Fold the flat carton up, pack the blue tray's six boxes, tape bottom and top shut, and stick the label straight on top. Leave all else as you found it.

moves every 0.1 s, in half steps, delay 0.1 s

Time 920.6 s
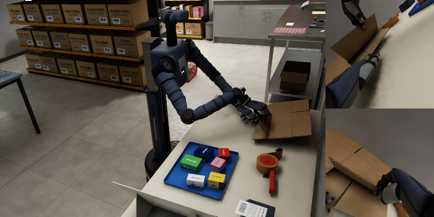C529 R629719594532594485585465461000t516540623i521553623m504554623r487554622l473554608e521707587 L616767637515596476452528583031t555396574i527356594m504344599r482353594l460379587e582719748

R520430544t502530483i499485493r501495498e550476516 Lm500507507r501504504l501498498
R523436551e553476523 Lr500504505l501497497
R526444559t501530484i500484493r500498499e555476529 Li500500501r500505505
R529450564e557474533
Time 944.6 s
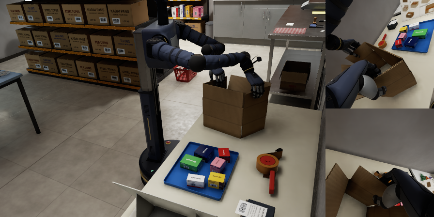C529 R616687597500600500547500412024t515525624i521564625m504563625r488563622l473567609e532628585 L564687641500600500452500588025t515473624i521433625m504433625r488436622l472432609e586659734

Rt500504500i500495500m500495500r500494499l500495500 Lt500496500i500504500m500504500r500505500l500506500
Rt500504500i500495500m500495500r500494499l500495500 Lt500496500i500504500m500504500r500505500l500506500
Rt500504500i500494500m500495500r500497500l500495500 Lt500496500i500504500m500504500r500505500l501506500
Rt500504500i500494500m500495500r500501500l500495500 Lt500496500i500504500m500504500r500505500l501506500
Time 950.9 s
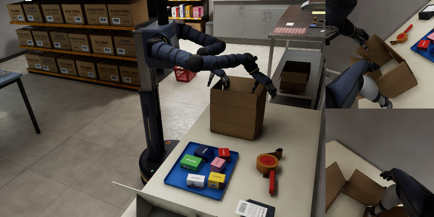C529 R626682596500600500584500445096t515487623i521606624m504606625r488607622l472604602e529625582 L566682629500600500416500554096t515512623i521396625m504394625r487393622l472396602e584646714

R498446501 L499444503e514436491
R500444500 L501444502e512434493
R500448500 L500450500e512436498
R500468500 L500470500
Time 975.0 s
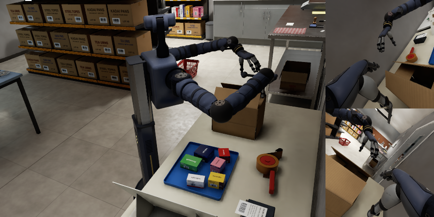C529 R619667576516593533541463583096t515488623i521606624m504606625r488606622l472604602e545645488 L614667636517593467455537581096t515512623i521394624m505394625r487393622l472397603e539655721

Ri502500500m502500500r501439474l505451500
Ri502500500r502447453l507439474
Rr500473452l504460454
Rr501494475l502486463
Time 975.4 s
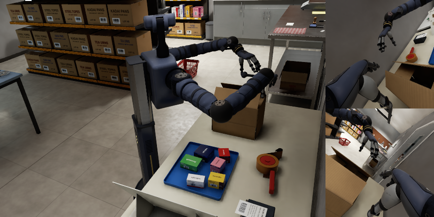C529 R619667576516593533541463583096t515488623i523606624m506606625r489542585l478543589e545645488 L614667636517593467455537581096t515512623i521394624m505394625r487393622l472397603e539655721

Rr501499490l500501483
Rr500501496l500500494
R498514482497490499500t500507501i500489501m500492500r500501497l500500496
R492546443492468496500t500511501i500484501m500488500
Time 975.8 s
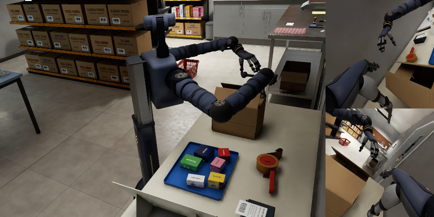C529 R619667576516593533540463584096t515488623i523605624m506606625r490540567l478539561e544645488 L614667636517593467455537581096t515512623i521394624m505394625r487393622l472397603e539655721

R490570412488452496500t500513501i500487501m500489500l501500499
R488578402488446496500t500512500i500488500m500488500
R488578402488444496500t500512500i500488500m500488500
R487578405485444495500t500512500i500490500m500488500
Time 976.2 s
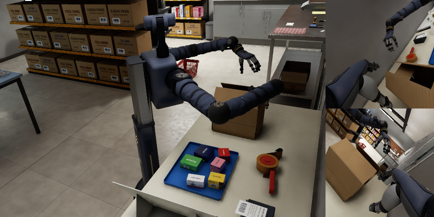C529 R617682557508595530508469595068t515505624i523585626m506590626r490540566l479539560e543647487 L614667635517593467455537581096t515512623i521394624m505394625r487393622l472397603e539655721

R487578405485444495500t500512500i500495500m500488500
R487578405486444497500t500509500i500495500m500495500
R487578405484444497500t500503500m500495500
R487580405483444495500t500498500i500499500m500499500
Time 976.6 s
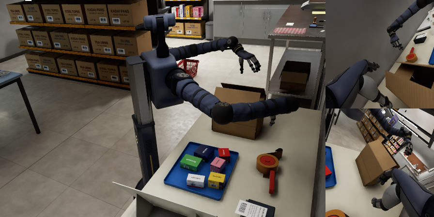C529 R614698536502597523468479592044t515518624i523576626m506578626r490540566l479539560e550649490 L614667636517593467455537581096t515512623i521394624m505394625r487393622l472397603e539655721

R487580405485444495500t500505499i500497499m500495499r500500499
R486578403483444495500t500502500i500499500m500498500r501500500e539512524
R486578403483444495500t500505499i500497499m500497499r500500499
R487576405483444495500t500499500i500501500m500501500r500500501
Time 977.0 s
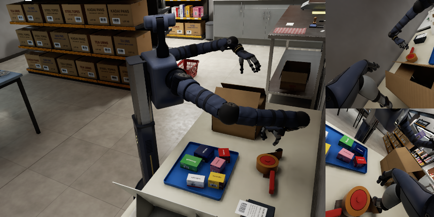C529 R611716515499599513432490573039t515520624i523574625m506574625r490540566l479539559e557653495 L614667636517593467455537581096t515512623i521394624m505394625r487393622l472397603e539655721

R487578405483444495500i500501500
R486578403483444495500
R488564421486454497500
R494532460490476497500
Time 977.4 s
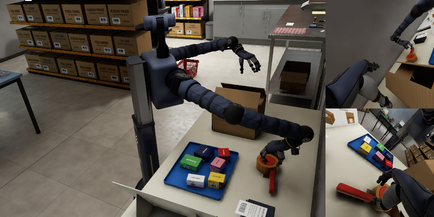C529 R608732494499600503409498541040t515519624i523574625m506575625r490540567l479539559e562658500 L614667636517593467455537581096t515512623i521394624m505394625r487393622l472397603e539655721

R498508488496492499500r500500499
hold
hold
R504526501498498494500
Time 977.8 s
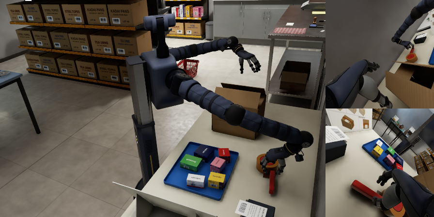C529 R607735491500600500406499535040t515519624i523574625m506575625r490540566l479539559e562658500 L614667636517593467455537581096t515512623i521394624m505394625r487393622l472397603e539655721

R508554499496498489500
R506564500497498491500
R504558501497498492500
R502536499
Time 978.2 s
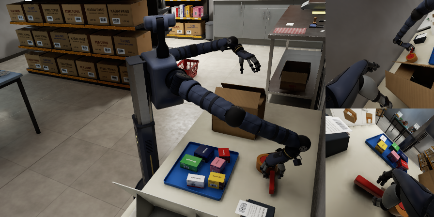C529 R609745491505600499406506534040t515519624i523574625m506575625r490540566l479539559e563663502 L614667636517593467455537581096t515512623i521394624m505394625r487393622l472397603e539655721

hold
R500500500
hold
Rt500504500i500497500m500496500
Ri500496500
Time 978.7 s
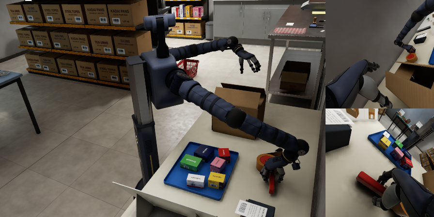C529 R609748491507600498406507533040t515519624i523574625m506575625r490540566l479539559e564664503 L614667636517593467455537581096t515512623i521394624m505394625r487393622l472397603e539655721

Rt500504500i500496500m500495500
Rt500503500i500496500m500496500
Rt500503500i500496500m500496500
Rt500503500i500496500m500496500
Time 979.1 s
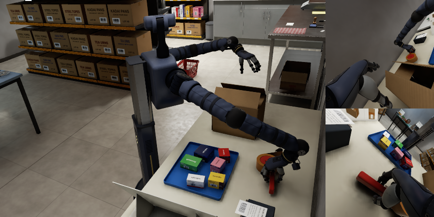C529 R609748491507600498406507533029t515524624i523569625m506568625r490540566l479539559e564664503 L614667636517593467455537581096t515512623i521394624m505394625r487393622l472397603e539655721

Rt500503500i500496500m500495500
Rt500504500i500496500m500501500
Rt500504500i500496500
Rt500504500i500501500
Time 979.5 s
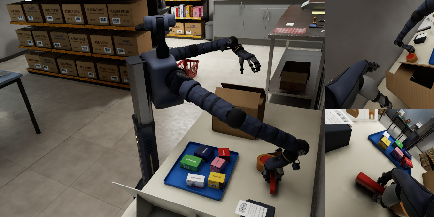C529 R609748491507600498406507533022t515528624i523565625m506566625r490540566l479539559e564664503 L614667636517593467455537581096t515512623i521394624m505394625r487393622l472397603e539655721

Rt500504500i500501500
Rt500505499i500496499m500496499
Rt501512496i499492498m500493498r500500497l500500498
Rt502518494i499489497m500491497l501500497
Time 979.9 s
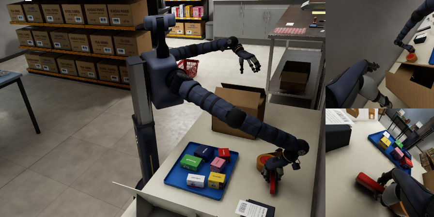C529 R609748491507600498406507533018t515531624i524564625m506565625r490540565l479539559e564664503 L614667636517593467455537581096t515512623i521394624m505394625r487393622l472397603e539655721

Rr500500497
Rt501518494i498489497m500492497r500500497l501501497
Ri498489497r500500497
Rr500500497l500500498
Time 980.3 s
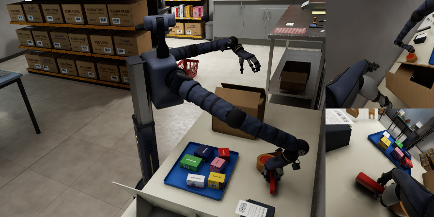C529 R609749491507600498406507533017t515532624i524564625m506564624r490540561l479539555e564664503 L614667636517593467455537581096t515512623i521394624m505394625r487393622l472397603e539655721

Rm500493498r500500497l500500498
R499494503500502500500
R493462511501506504500e491472486
R489426523505510507500m499493497r500501498l500501499
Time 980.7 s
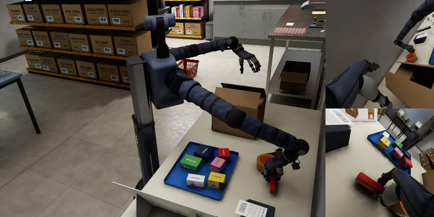C529 R609746492505600498407506535017t515532624i524564626m507564625r490540558l479540553e563661501 L614667635517593467455537581096t515512623i521394624m505394625r487393622l472397603e539655721

R486408531506514506500
R486408531508514505500
R489410534510514503500t503516495m500490495r499501499l500501499
R495412540510516498500
